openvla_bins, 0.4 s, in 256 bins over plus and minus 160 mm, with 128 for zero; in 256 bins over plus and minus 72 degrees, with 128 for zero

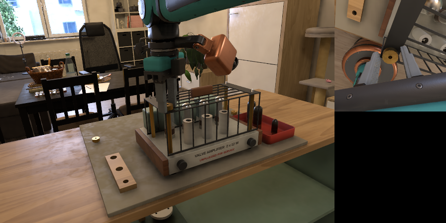R 1 -17 585, 6 94 35, 51 -33 80, 38. Camera 399, -6 -94 -35

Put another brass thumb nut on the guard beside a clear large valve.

121 105 125 127 120 125 88
